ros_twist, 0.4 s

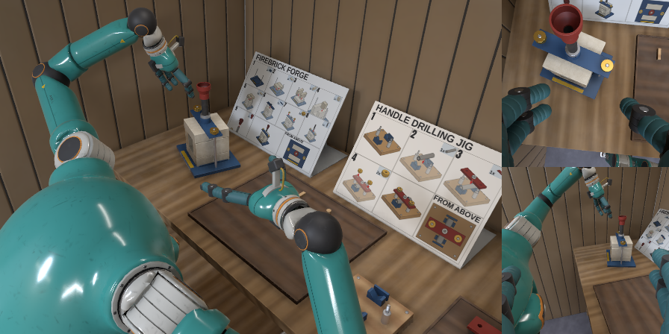R 301 -92 362, 1 99 -14, 100 -2 -1, 126, tips 0 -75 146, 12 74 147, -12 74 147. L 413 442 304, 41 10 -91, 22 -97 -1, 69, tips 0 44 146, 12 -43 147, -12 -42 147. Base. Camera -75 -728 895, 43 70 -57, 85 -53 0

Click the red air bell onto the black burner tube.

right_twist: {linear: {x: 0.000, y: 0.000, z: 0.000}, angular: {x: 0.00, y: 0.00, z: 0.00}}
right_gripper: {position: 0.126}
right_thumb: {thumb_x: 0.000, thumb_y: 0.000, thumb_z: 0.000}
right_index: {index_x: 0.000, index_y: 0.000, index_z: 0.000}
right_middle: {middle_x: 0.000, middle_y: 0.000, middle_z: 0.000}
left_twist: {linear: {x: -0.084, y: -0.051, z: 0.000}, angular: {x: 0.04, y: -0.22, z: 0.39}}
left_gripper: {position: 0.070}
left_thumb: {thumb_x: 0.000, thumb_y: 0.000, thumb_z: 0.000}
left_index: {index_x: 0.000, index_y: 0.000, index_z: 0.000}
left_middle: {middle_x: 0.000, middle_y: 0.000, middle_z: 0.000}
cmd_vel: {linear: {x: 0.000, y: 0.000}, angular: {z: 0.000}}
